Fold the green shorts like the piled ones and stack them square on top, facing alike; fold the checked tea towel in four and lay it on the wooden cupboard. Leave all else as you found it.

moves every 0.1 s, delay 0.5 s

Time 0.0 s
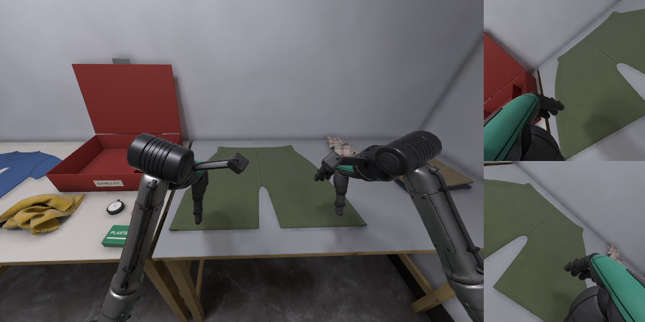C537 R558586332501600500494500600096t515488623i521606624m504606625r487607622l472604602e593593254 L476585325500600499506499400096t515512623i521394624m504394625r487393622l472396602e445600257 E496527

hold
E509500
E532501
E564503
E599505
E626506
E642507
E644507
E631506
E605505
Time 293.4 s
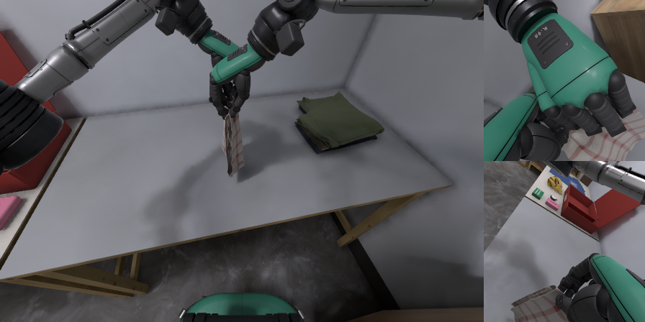C550 R493560335498600500400498504000t516544622i520559626m504558626r487551621l472553610e587507284 L494562358502600500400502503000t513446618i523443626m503442626r487449621l472447610e425535298 E500540

B477500416
B477500418
B478499422
B480499426
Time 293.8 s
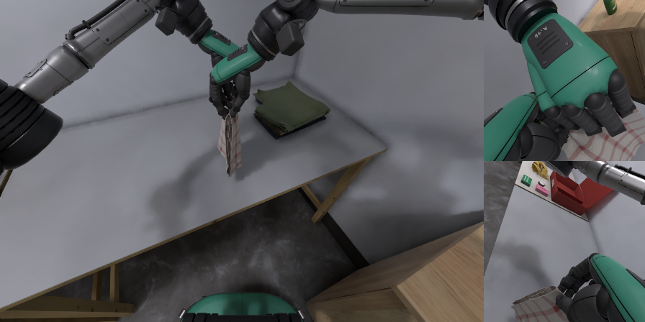C550 R493560335498600500400498504000t516544622i520559626m504558626r487551621l472553610e587507283 L494562358502600500400502503000t513446618i523443626m503442626r487449621l472447610e425535298 E500540

B481499433
B483500440
L499500500500501500500 B486500449
B489500458
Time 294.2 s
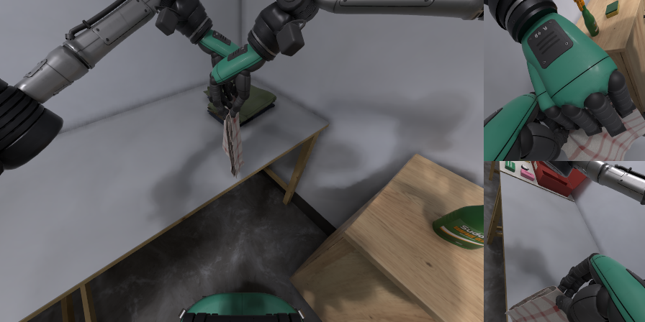C550 R493560335498600501400498504000t515544622i520559626m504558626r487551621l472553610e587507283 L494562358502600500400502503000t513446618i523443625m503442626r487449621l472447610e425535298 E500540

B491499468
B494499478
hold
Rm501486493
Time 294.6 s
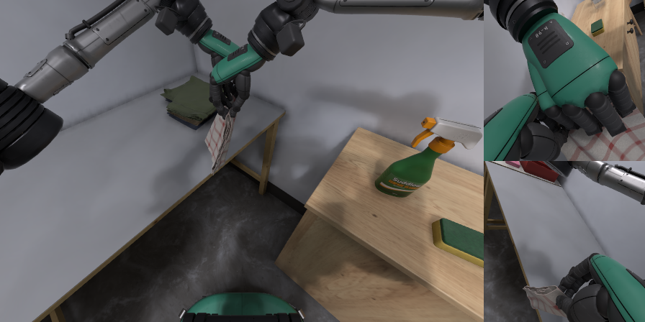C549 R493559335498600501400498504000t515544622i520559626m504558626r487551621l472553610e585507287 L494562359502600500400502503000t513445618i523444626m503442626r487449621l472447610e423535297 E500540

Lt507478485
hold
hold
hold
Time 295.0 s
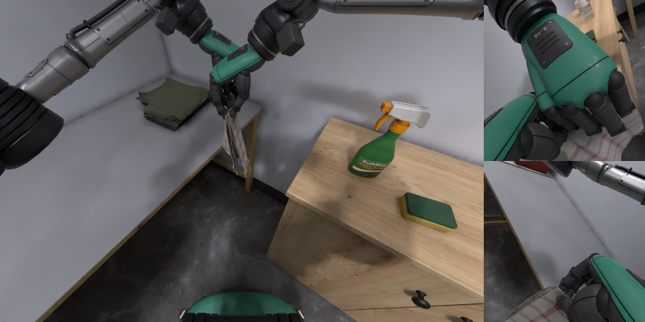C549 R493559335498600501400498504000t515544622i520559626m504558626r487551621l472553610e585507287 L494562358502600500400502504000t513444617i523443626m503442626r487449621l472447610e423535297 E500540

hold
E495499
E476497
E444493
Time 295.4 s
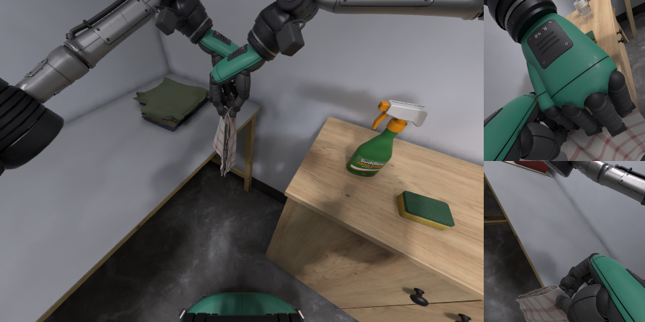C550 R493560335498600501400498504000t515544622i520559626m504558626r487551621l472553610e585507287 L494562358502600500400502504000t513444617i523443626m503442626r487449621l472447610e423535297 E500540

E413489
E394487
E397487
E422490
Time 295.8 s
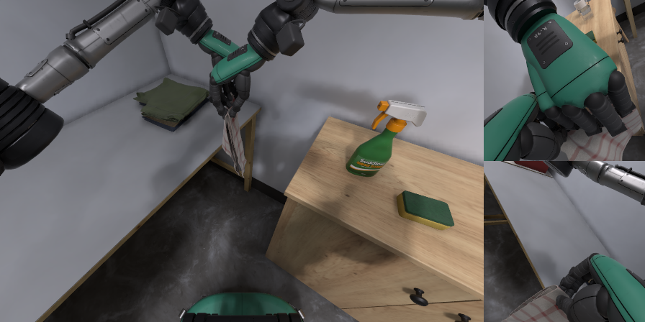C549 R491560335498600501400498502000t515544622i520559626m504558626r487551621l472553610e584507289 L491562358502600500400502502000t513444617i523443626m503442626r487449621l472447610e422535295 E499540

hold
hold
hold
hold
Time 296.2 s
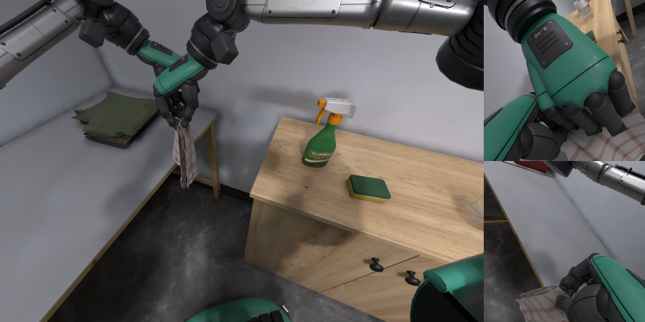C546 R452561324498600500406498465000t515544622i520559626m504558626r487551621l472553610e556509315 L444563346502600501406502465000t513444617i523443626m503442626r487449621l472447610e403536262 E477537

hold
hold
hold
hold
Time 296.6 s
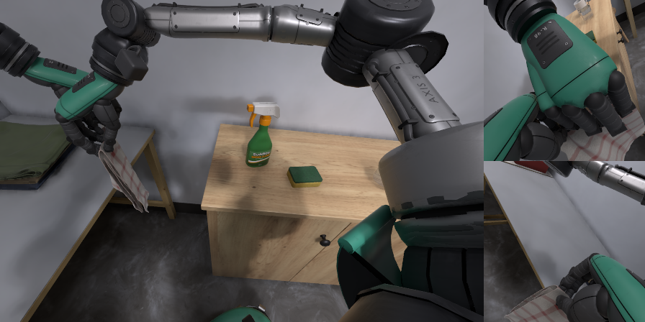C544 R438562316498600500413498451000t515544622i520559626m504558626r487551621l472553610e542509323 L427564336502600501413502451000t513444617i523443626m503442626r487449621l472447610e399537246 E468536

hold
hold
hold
hold
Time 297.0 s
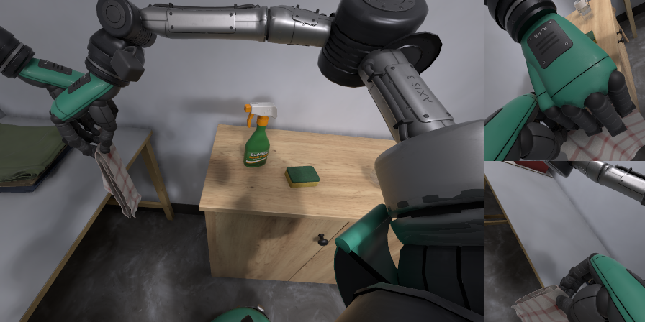C544 R438562316498600500413498451000t515544622i520559626m504558626r487551621l472553610e542509323 L427564336502600501413502451000t513444617i523443626m503442626r487449621l472447610e399537246 E468536

hold
hold
hold
hold
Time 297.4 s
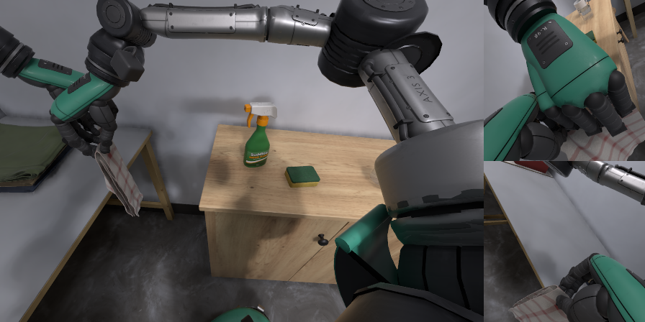C544 R438562316498600500413498451000t515544622i520559626m504558626r487551621l472553610e542509323 L427564336502600501413502451000t513444617i523443626m503442626r487449621l472447610e399537246 E468536

hold
hold
hold
hold
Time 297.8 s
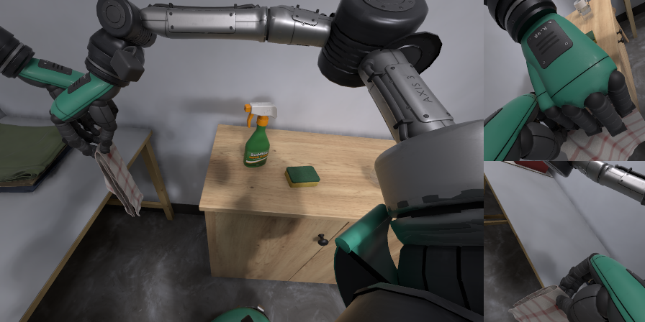C544 R438562316498600500413498451000t515544622i520559626m504558626r487551621l472553610e542509323 L427564336502600501413502451000t513444617i523443626m503442626r487449621l472447610e399537246 E468536

hold
hold
hold
hold
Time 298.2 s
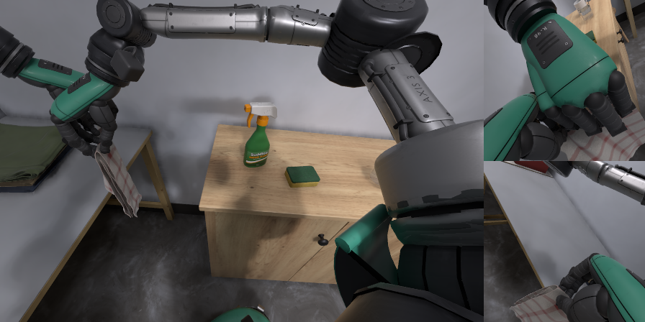C544 R438562316498600500413498451000t515544622i520559626m504558626r487551621l472553610e542509323 L427564336502600501413502451000t513444617i523443626m503442626r487449621l472447610e399537246 E468536

hold
hold
hold
hold
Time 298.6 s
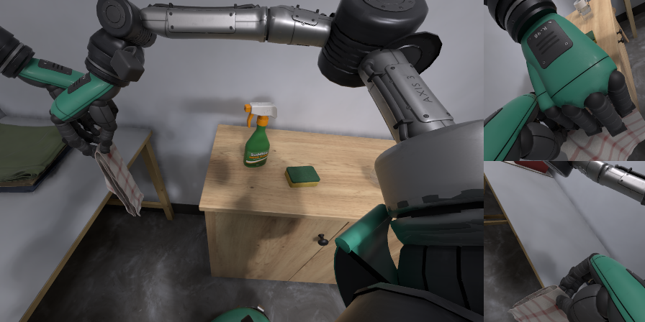C544 R438562316498600500413498451000t515544622i520559626m504558626r487551621l472553610e542509323 L427564336502600501413502451000t513444617i523443626m503442626r487449621l472447610e399537246 E468536

hold
hold
hold
hold
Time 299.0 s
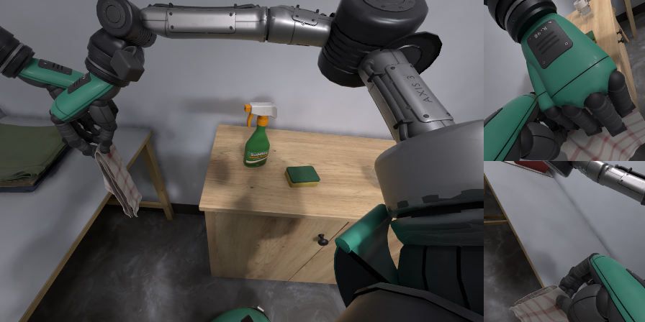C544 R438562316498600500413498451000t515544622i520559626m504558626r487551621l472553610e542509323 L427564336502600501413502451000t513444617i523443626m503442626r487449621l472447610e399537246 E468536

hold
hold
hold
hold
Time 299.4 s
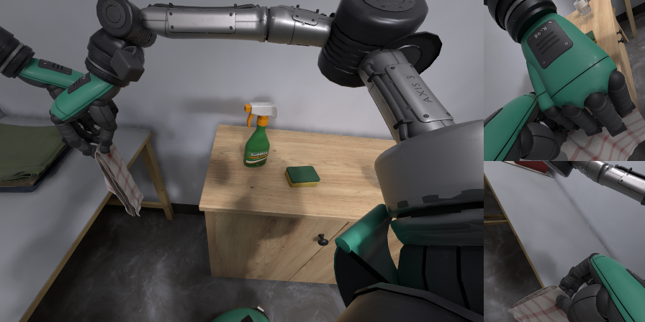C544 R438562316498600500413498451000t515544622i520559626m504558626r487551621l472553610e542509323 L427564336502600501413502451000t513444617i523443626m503442626r487449621l472447610e399537246 E468536

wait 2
R500495500 L500495500
R500490500 L500490500
R500485499 L501485499
R501482499 L501482499
R501478499 L500478499
R500476500 L500476500
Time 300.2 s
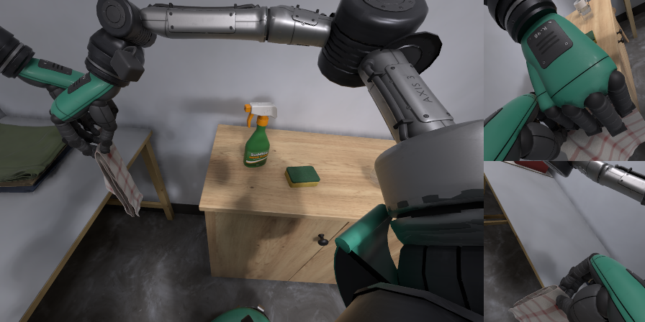C544 R438562316498600500413498451000t515544622i520559626m504558626r487551621l472553610e542509323 L427564336502600501413502451000t513444617i523443626m503442626r487449621l472447610e399537246 E468536

R500475500e499489495 L500475500
R500476500e499489495 L500475500
R500477499e499492496 L500477499
R500479499e500493496 L501480499
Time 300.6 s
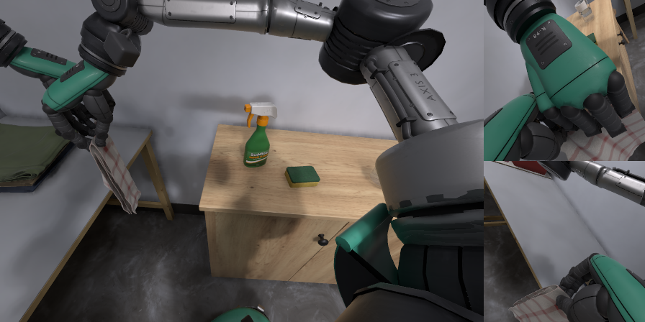C544 R438555316498600500413498451000t515544622i520559626m504558626r487551621l472553610e542507322 L427558336502600501413502451000t513444617i523443626m503442626r487449621l472447610e400534247 E468536

R501484499 L500484499
R500488500 L500487500
R500493500 L500493500
hold
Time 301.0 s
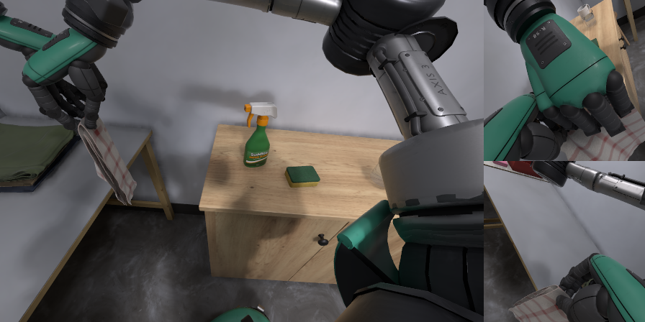C544 R438546316498600500413498451000t515544622i520559626m504558626r487551621l472553610e541504320 L427548336502600501413502451000t513444617i523443626m503442626r487449621l472447610e402528249 E468536

Rr501497499
hold
hold
B499500499
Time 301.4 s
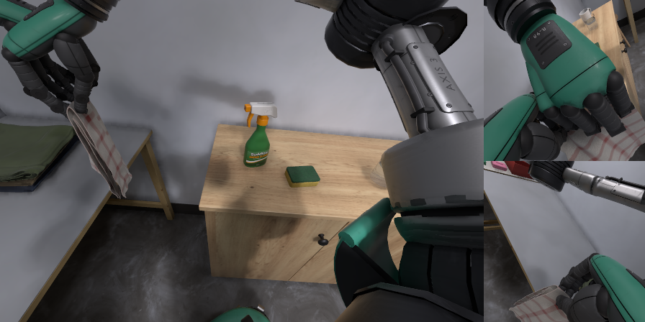C544 R438539316498600500413498451000t515544622i520559626m504558626r487550620l472553610e541502319 L427541335502600501413502451000t513444617i523443626m503442626r487449621l472447610e403525250 E468536

B492497493
B480492483
B466486473
B454482464
B445480457
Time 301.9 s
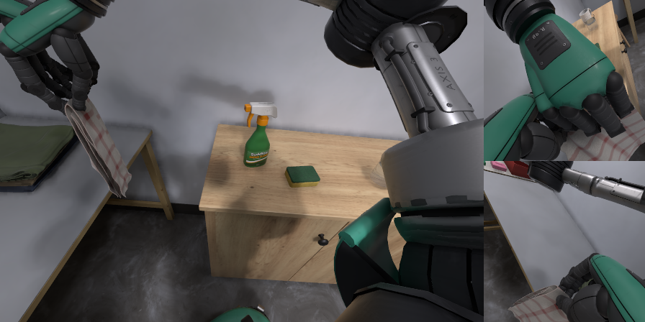C544 R438539316498600500413498451000t515544622i520559626m504558626r488550621l472553610e541502319 L427541335502600501413502451000t513444617i523443626m503442626r487449621l472447610e403525249 E468536

B441479453
B441479452
B445480455
B452482461
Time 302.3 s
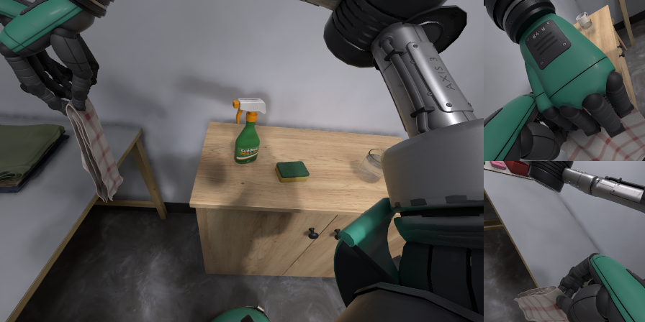C544 R438539315499600499413499451000t515544622i520559626m504558626r488550621l472553610e546501316 L427542335502600501413502450000t513444617i523443626m503442626r487449621l472447610e407525249 E468536

B463485470
B476490480
B490495491
B498492493
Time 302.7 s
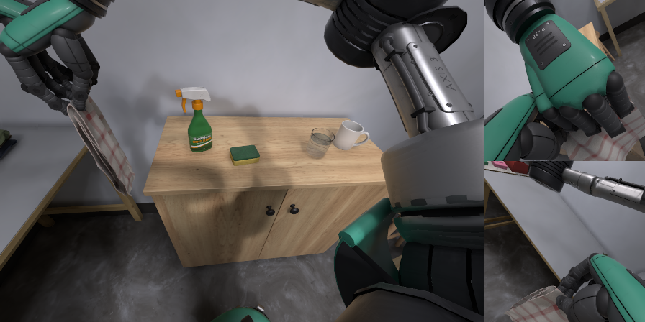C544 R438539316498600500413498451000t515544622i520559626m504558626r488550621l472553610e540502319 L427541335501600501413502451000t513444617i523443626m503442626r487449621l472447610e403525250 E468536

B501482486
B501469476
B501458467
B500448460
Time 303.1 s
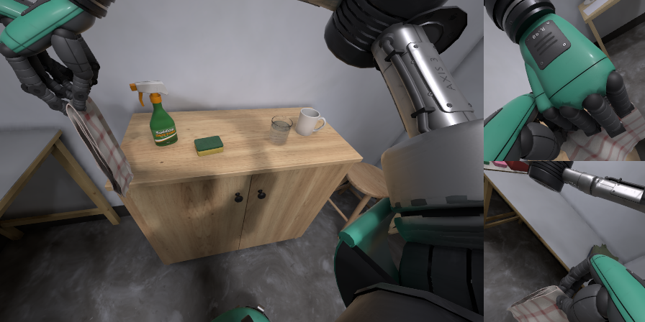C544 R438538316498600500413498451000t515544622i520559626m504558626r488550621l472553610e539502320 L427541336501600501413502451000t513444617i523443626m503442626r487449621l472447610e402525250 E468536

B499443455
B500440452
B500440452
B500442454
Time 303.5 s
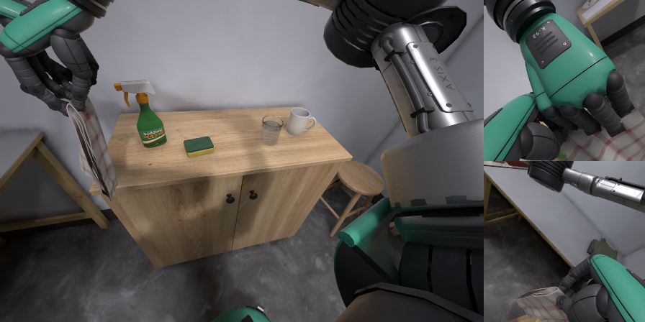C544 R438539316499600500413499451000t515544622i520559626m504558626r488550621l472553610e546501321 L427542335502600501413503450000t513444617i523443626m503442626r487449621l473447610e407525253 E468536

B499447458
B500455464
B500466473
B501479483
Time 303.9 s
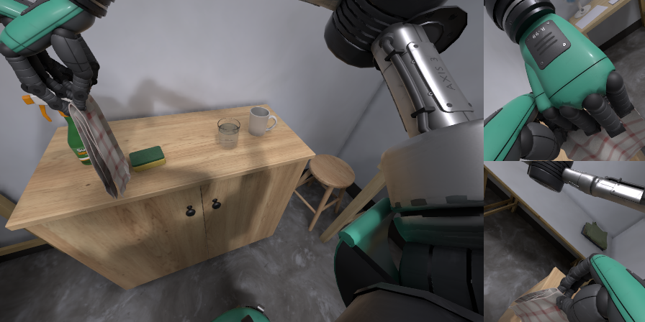C544 R438539316498600500413499451000t515544622i520558626m504558626r488549620l472553610e545502320 L427541335502600501413502451000t513444617i523443626m503442626r487449621l473447610e406525253 E468536

Rr500498499
hold
hold
hold
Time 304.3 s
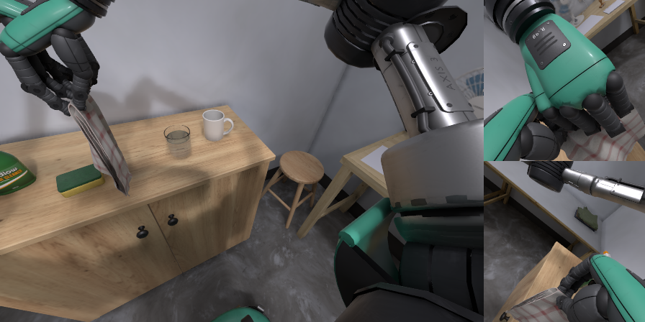C544 R438539316498600499413498451000t515544622i520558626m504558626r488549620l472553610e539502318 L427541335501600501413501451000t513444617i523443626m503442626r487449621l473447610e402525249 E468536

L503499501
Rr501498499
hold
hold
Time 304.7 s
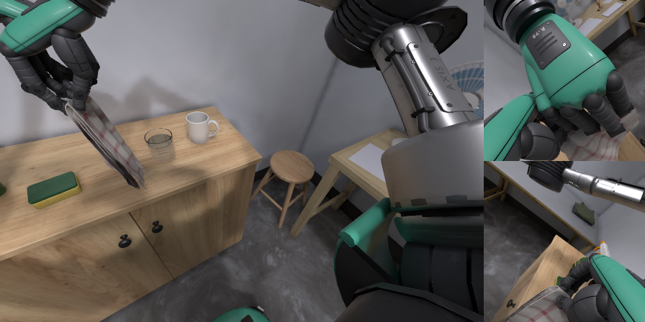C544 R438539316498600500413498451000t515544622i520558626m504558626r488548620l472553610e541502319 L427541335502600501413502450000t513444617i523443626m503442626r487449621l473447610e403525250 E468536

hold
E502500
E518500
E545500
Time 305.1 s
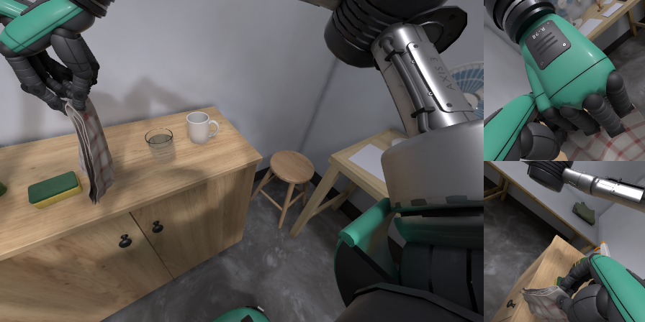C544 R438539316498600500413498451000t515544622i520558626m504558626r488548620l472553610e540502319 L427541335502600501413502451000t513444617i523443626m503442626r487449621l473447610e403525249 E468536

E572500
E583500
E571500
hold
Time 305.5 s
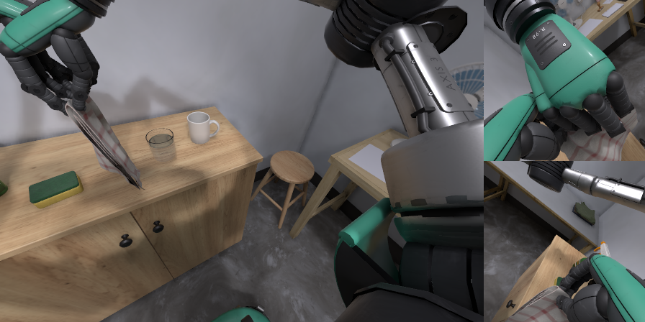C544 R438539316498600500413498451000t515544622i520558626m504558626r488548620l472553610e541502319 L427541336502600501413502451000t513444617i523443626m503442626r487449621l473447610e403525250 E468536

hold
hold
hold
hold
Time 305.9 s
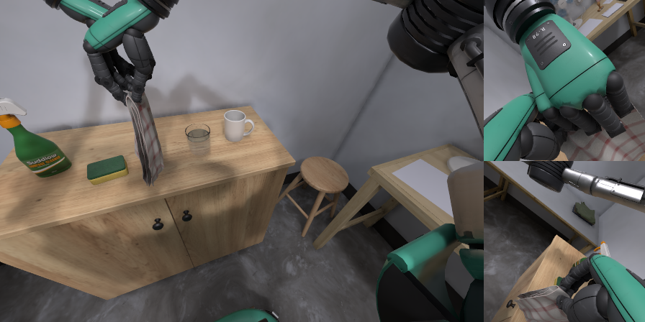C545 R464539329498600500403498476000t515544622i520558626m504558626r488548620l472553610e563501305 L458541351502600501403502476000t513444617i523443626m503442626r487449621l473447610e412525275 E484536

hold
hold
hold
hold
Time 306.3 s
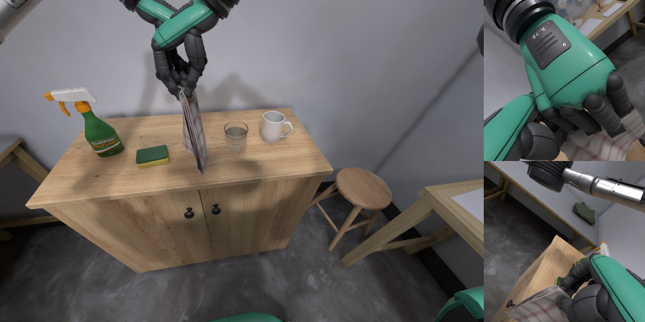C545 R475538332498600500401498487000t515544622i520558626m504558626r488548620l472553610e571501297 L471541355502600500401502486000t513444617i523443626m503442626r487449621l473447610e418525284 E490536

hold
hold
hold
hold
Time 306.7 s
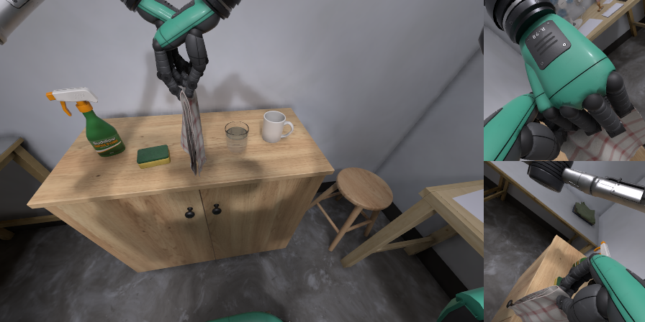C545 R475538332498600500401498487000t515544622i520558626m504558626r488548620l472553610e571501297 L472541355502600500401502486000t513444617i523443626m503442626r487449621l473447610e418525284 E490536

hold
hold
hold
hold
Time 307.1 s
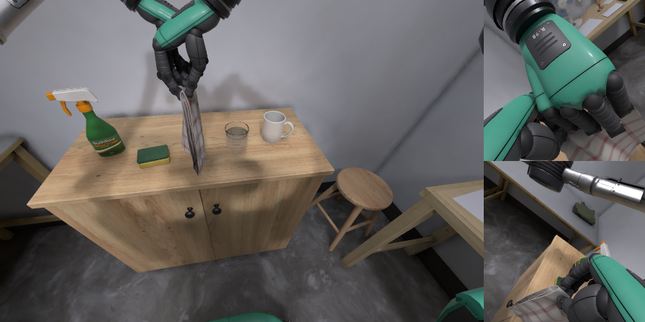C545 R475538332498600500401498487000t515544622i520558626m504558626r488548620l472553610e571501297 L472541355502600500401502486000t513444617i523443626m503442626r487449621l473447610e418525284 E490536

hold
hold
hold
hold
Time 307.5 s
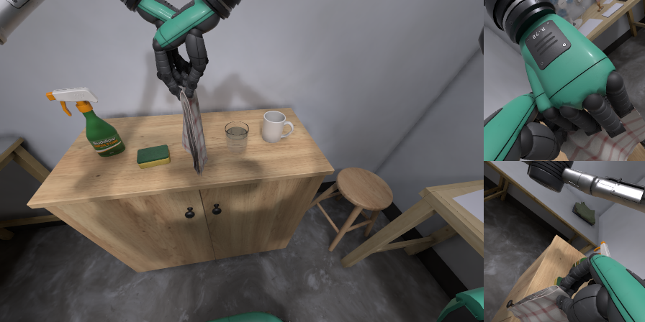C545 R475538332498600500401498487000t515544622i520558626m504558626r488548620l472553610e571501297 L472541355502600500401502486000t513444617i523443626m503442626r487449621l473447610e418525284 E490536

hold
hold
hold
hold
